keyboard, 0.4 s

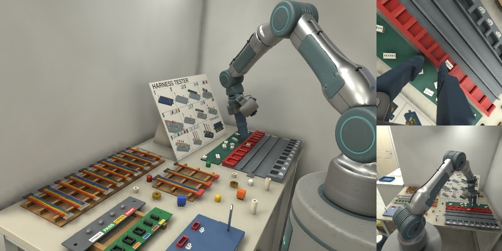R 275 413 1193, 33 94 -8, 2 -9 -100, 35. Base. Camera 466, 3 31 95, 100 -8 0

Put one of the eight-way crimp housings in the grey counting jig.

> a11 f9 w28 i1 q19 l3 z4
